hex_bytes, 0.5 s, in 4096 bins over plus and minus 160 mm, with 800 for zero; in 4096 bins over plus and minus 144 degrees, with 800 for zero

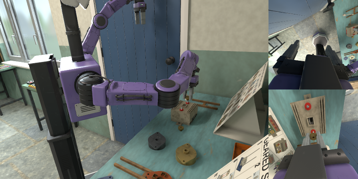R 261 431 904, 0 100 0, -82 0 57, 24. L 39 40 1317, 0 100 0, 34 0 -94, 94. Base. Camera 543, -3 37 93, 100 8 0

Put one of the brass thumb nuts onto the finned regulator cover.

7FD7F6896800800800FFF800800800800800800000800800800
